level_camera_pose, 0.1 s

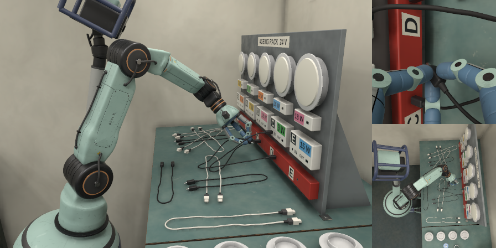R 212 364 989, 60 71 -36, -58 70 42, 7, tips 0 -10 143, 12 5 144, -12 5 144. Base. Camera 1252, -1 29 96, 100 4 0
R553591497560571464442570542007t500500500i500500500m500500500 B500500500

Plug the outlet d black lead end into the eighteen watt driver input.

R549586503570567476439574527000t500506496i482495490m518495489
